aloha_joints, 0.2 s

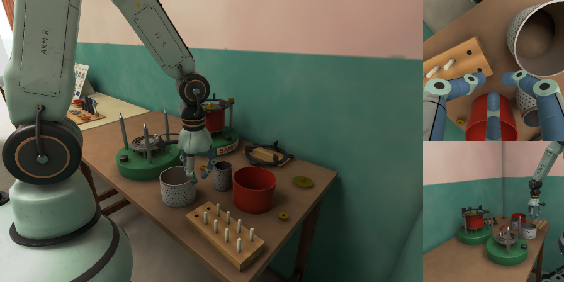R joints 36 3 139 12 31 -61, 228 -173 132, 1 1 -100, 96 27 1, 24, tips 0 -20 146, 17 10 146, -17 10 147. Torso joints 239. Base. Camera -246 -485 506, 79 44 -43, 48 -88 -2
[0.625, 0.051, 2.428, 0.210, 0.538, -1.070, 0.17, 0.000, -0.020, 0.146, 0.017, 0.010, 0.146, -0.017, 0.010, 0.147, 0.239, 0.000, 0.000, 0.000]

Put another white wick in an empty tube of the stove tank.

[0.783, 0.076, 2.451, 0.240, 0.504, -1.196, 0.17, 0.000, -0.020, 0.146, 0.017, 0.010, 0.146, -0.017, 0.010, 0.147, 0.239, 0.000, 0.000, 0.000]
